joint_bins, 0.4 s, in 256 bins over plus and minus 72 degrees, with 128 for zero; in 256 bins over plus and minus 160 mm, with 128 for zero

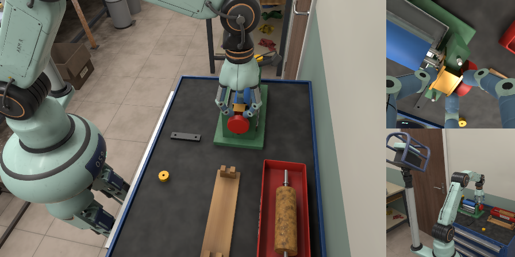R joints 2 31 79 -1 66 97, 570 -26 1095, 0 -2 -100, -15 -99 2, 32, tips 0 -26 147, 19 14 147, -18 13 147. Torso joints 319. Base. Camera 542 -523 1572, -13 67 -74, 99 6 -12

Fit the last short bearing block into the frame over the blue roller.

128 128 128 128 128 128 74 128 116 131 132 133 128 122 134 129 128 128 128 128
